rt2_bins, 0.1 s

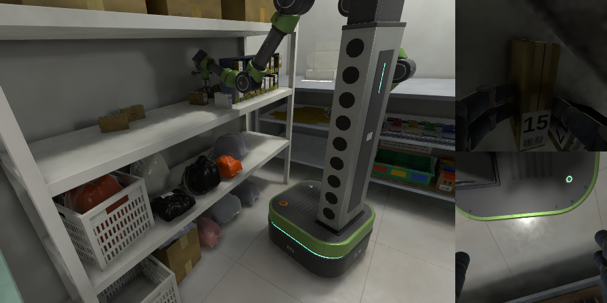R 32 -219 525, 0 0 -100, 100 0 0, 126, tips 0 -75 146, 12 74 147, -12 74 147. L 721 230 879, 26 -23 -94, 70 -62 35, 34, tips 0 26 146, 12 -25 147, -12 -25 147. Base. Camera -560 1020 1114, 74 -53 -41, -60 -80 -6

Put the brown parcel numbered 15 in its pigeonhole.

0 128 128 128 128 128 128 0 128 128 128 128 128 128 128 128 128 128 128 128 128 128 128 219 128 132 128 128 129 128 128 125 128 128 128 128
